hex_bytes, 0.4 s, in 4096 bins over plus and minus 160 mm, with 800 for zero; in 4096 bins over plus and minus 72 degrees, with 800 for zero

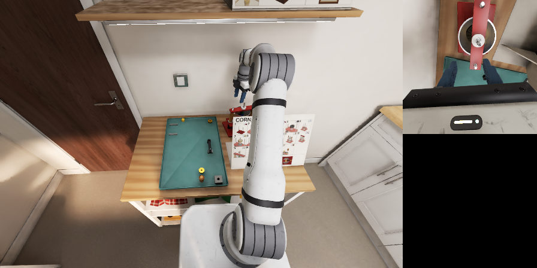R 218 527 724, 0 100 0, 38 0 -93, 50. Base. Head -2 50. Camera 1637, 0 76 65, 100 0 0

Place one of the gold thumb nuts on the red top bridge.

53F5C99D67FC8036488AD800800800800800
